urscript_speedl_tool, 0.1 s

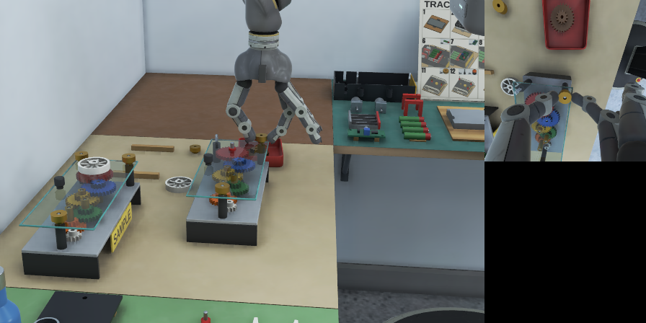R 43 487 1371, 0 100 0, 100 0 -5, 22, tips 0 -24 176, 30 111 168, 0 21 178, -30 109 169. Base. Camera 603, 0 37 93, 100 -1 0

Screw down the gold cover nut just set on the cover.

speedl(in_tool([-0.004, -0.008, 0.000, 0.00, 0.00, -0.80]), a=5)
rq_move(219)
set_thumb([0.000, -0.021, 0.001])
set_index([0.000, -0.025, 0.010])
set_middle([0.000, 0.021, 0.001])
set_ring([0.000, 0.000, 0.000])
set_base([0.000, 0.000, 0.00])
